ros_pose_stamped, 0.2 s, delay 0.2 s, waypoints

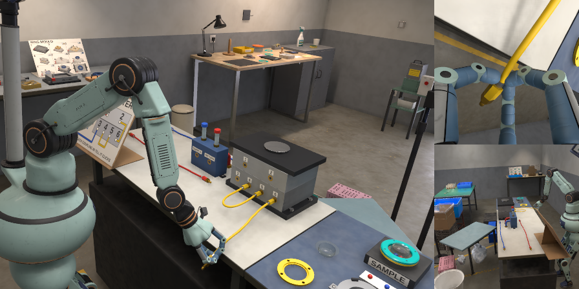R 265 -492 851, 41 -41 -81, -3 -90 44, 4, tips 0 -17 132, 5 2 132, -4 5 132. Base. Camera -357 -1106 1612, 63 66 -40, 74 -67 7
pose: {position: {x: 0.2648, y: -0.4925, z: 0.8508}, orientation: {x: 0.952, y: 0.032, z: 0.207, w: 0.224}}
gripper: {position: 0.0036}
thumb: {thumb_x: 0.0000, thumb_y: -0.0172, thumb_z: 0.1319}
index: {index_x: 0.0053, index_y: 0.0018, index_z: 0.1320}
middle: {middle_x: -0.0043, middle_y: 0.0050, middle_z: 0.1323}
base: {forward: 0.0000, left: 0.0000, turn_left: 0.000}

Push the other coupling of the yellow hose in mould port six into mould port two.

pose: {position: {x: 0.2686, y: -0.4958, z: 0.8758}, orientation: {x: 0.952, y: 0.089, z: 0.211, w: 0.202}}
gripper: {position: 0.0057}
thumb: {thumb_x: 0.0000, thumb_y: -0.0021, thumb_z: 0.1226}
index: {index_x: -0.0127, index_y: -0.0074, index_z: 0.1147}
middle: {middle_x: 0.0137, middle_y: -0.0082, middle_z: 0.1141}
base: {forward: 0.0004, left: 0.0000, turn_left: 0.001}
